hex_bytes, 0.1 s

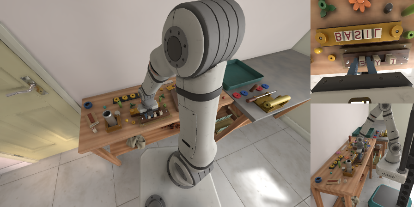R -43 605 366, 0 100 0, 94 0 34, 25. Base. Camera 647, 0 79 61, 100 0 0

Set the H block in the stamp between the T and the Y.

80180078D800800800B7B800800800
